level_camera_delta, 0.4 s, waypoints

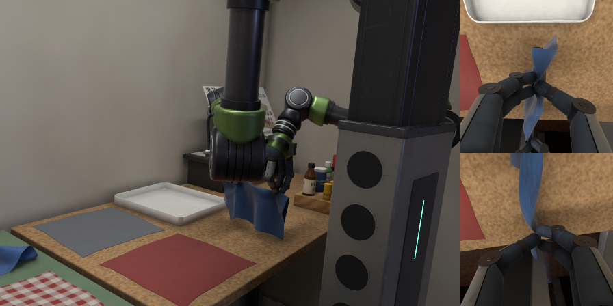R 143 290 1038, 1 100 1, 65 -2 76, 0, tips 0 -4 141, 12 8 144, -12 8 144. L 36 291 1130, 0 100 -1, 65 1 76, 0, tips 0 6 143, 12 -7 145, -12 -9 145. Base. Camera 1226, 1 19 98, 100 -6 0

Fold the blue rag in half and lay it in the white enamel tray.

R500498500t500511494i500489495m500490496 L500497501500500500500t500485492i500513494m500513495 B500500500
